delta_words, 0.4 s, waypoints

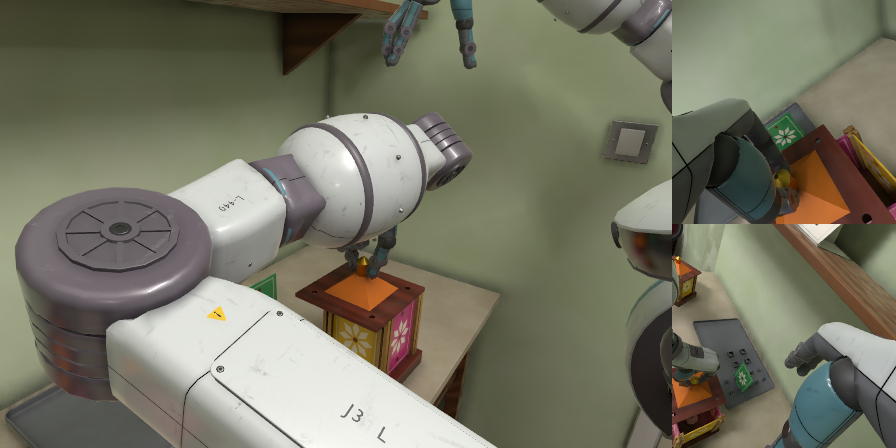R 174 14 875, 0 100 0, -100 0 -5, 119, tips 21 -14 152, 30 130 154, 6 130 155. L 62 354 708, 0 100 0, 79 0 -61, 7, tips 22 -38 153, 24 -75 155, 9 -56 78. Base. Camera 1411, 2 37 93, 100 -4 0

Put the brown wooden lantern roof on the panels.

R right 0t500500500i500500500 L right 19 away 28 tipaway 0 close 7t501488496i502512496m500500500 B500500500
